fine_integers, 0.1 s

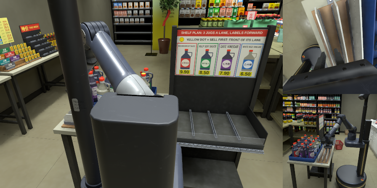R 410 418 85, 0 -1 -100, 100 -1 0, 30. Base. Camera -423 -52 642, 89 15 -44, 16 -99 -2
41007,41795,8511,22276,22057,-35,3022,0,0,0

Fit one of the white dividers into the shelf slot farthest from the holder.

40997,41810,6899,22273,22061,-17,3022,-5,-11,-1
